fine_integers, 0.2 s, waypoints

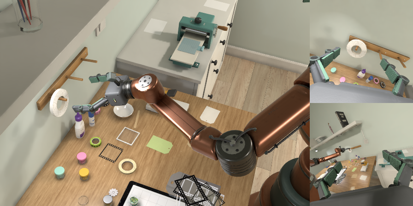R 465 -115 483, 34 94 -7, 93 -35 -13, 138. L 445 888 337, 60 69 -40, 77 -64 5, 138. Camera -513 1108 1260, 63 -34 -70, -42 -91 6
46527,-11477,48325,-15629,-9447,-13258,13800,44487,88842,33689,-20812,-10177,-14035,13800

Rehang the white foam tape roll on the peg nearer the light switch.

46550,-11521,48315,-15638,-9445,-13253,13797,43134,90669,34061,-22921,-9816,-12314,13799
